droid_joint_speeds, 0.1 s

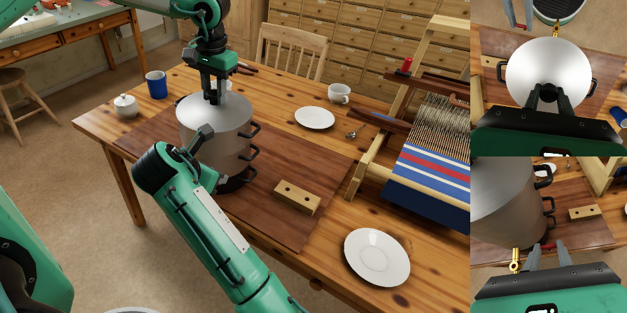R joints 36 19 -66 128 0 -103 -116, 486 -18 161, 71 7 -70, 9 -100 0, 33. L joints 104 27 -105 94 -78 81 -109, 602 92 277, 0 0 -100, -11 99 0, 33. Torso joints 643. Base. Camera 161 -357 661, 55 48 -68, 65 -76 0

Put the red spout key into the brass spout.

[0.03, -0.55, -0.27, -0.20, -0.25, -0.30, 0.08, 1.00, 0.00, 0.00, 0.00, 0.00, 0.00, 0.00, 0.00, 1.00, 0.000, 0.000, 0.000, 0.00]
